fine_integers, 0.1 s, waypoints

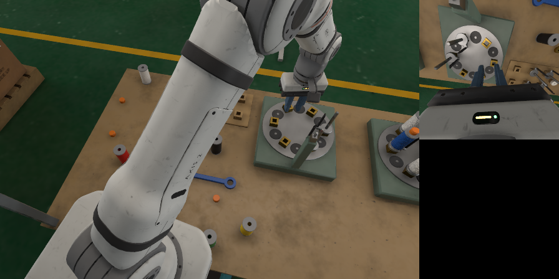R 594 -211 1006, 0 -1 -100, -38 92 -1, 23. Base. Camera 71 -148 1605, 47 19 -86, 36 -93 -1
59381,-21063,100649,6150,-30776,93,2309,0,0,0

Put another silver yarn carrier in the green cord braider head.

61679,-6382,100445,10702,-29494,-38,2309,-5,0,0
